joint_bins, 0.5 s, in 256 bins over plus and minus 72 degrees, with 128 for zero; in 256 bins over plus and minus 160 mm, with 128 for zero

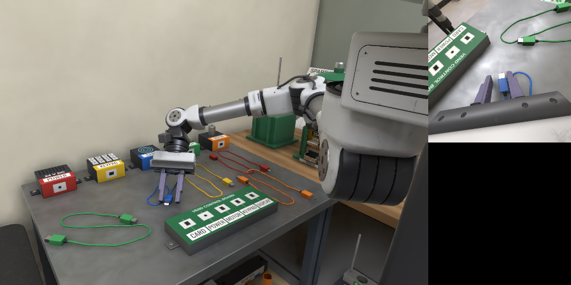R joints 49 94 -107 92 140 -82 73, 663 67 868, -53 48 -70, 66 75 1, 32. Torso joints 631. Base. Camera 75 409 1286, 72 -59 -36, -62 -78 3

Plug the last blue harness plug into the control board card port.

126 127 129 122 128 125 126 73 128 128 128 128
